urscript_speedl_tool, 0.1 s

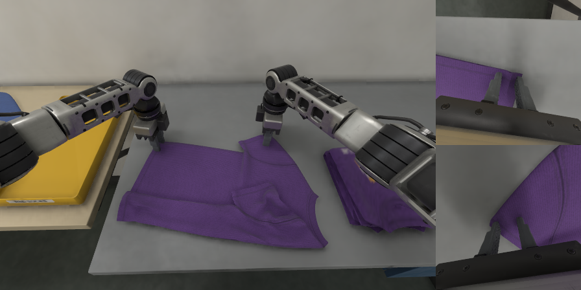R 155 487 460, 0 100 1, -18 1 -98, 31. L -184 487 435, 0 100 0, 18 0 98, 25. Base. Head 0 49. Camera 1302, 0 75 66, 100 0 0

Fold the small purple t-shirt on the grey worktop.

speedl(in_tool([0.000, 0.000, 0.005, 0.00, 0.00, 0.00]), a=5) # right
rq_move(183) # right
speedl(in_tool([0.000, 0.003, -0.005, 0.00, 0.00, 0.00]), a=5) # left
rq_move(197) # left
set_base([0.000, 0.000, 0.00])
set_head([0.00, 0.00])
